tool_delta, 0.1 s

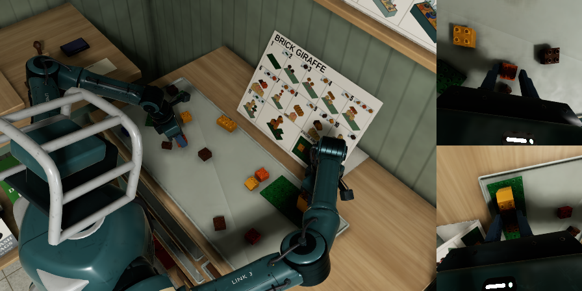R 255 1036 678, 0 100 0, -75 0 -67, 31. L -128 1108 963, 32 94 12, 37 0 -93, 43. Base. Camera 1140, -1 77 64, 100 1 0

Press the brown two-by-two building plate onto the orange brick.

R500500513500500500469 L499500504 B500500500
